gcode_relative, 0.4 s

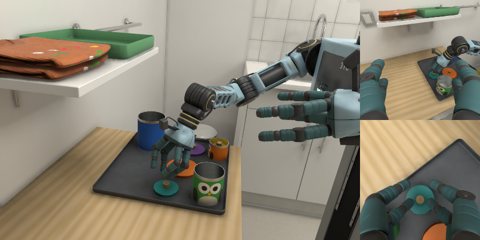R 593 91 77, 42 32 -85, 61 -80 0, 30, tips 19 -23 131, 19 23 131, -19 19 131, -19 -18 131. L 413 315 336, 79 -55 -27, -58 -81 -5, 112, tips 19 66 131, 19 -66 131, -19 -66 131, -19 66 131. Base. Camera 612 739 499, -8 -92 -39, -100 6 6

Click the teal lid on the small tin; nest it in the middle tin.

T1 G91 G1 X-0.2 Y0.3 Z0.3 A-0.2 B0.2 C-0.4 S29.5
